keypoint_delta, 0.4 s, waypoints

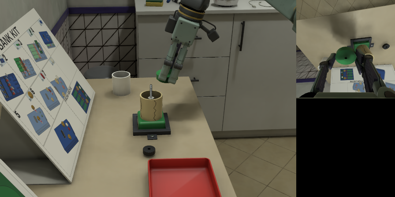R 53 348 858, -31 95 2, -8 0 -100, 56. Camera 474, 0 45 89, 100 1 0

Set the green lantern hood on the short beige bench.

R524572536512501503493501518
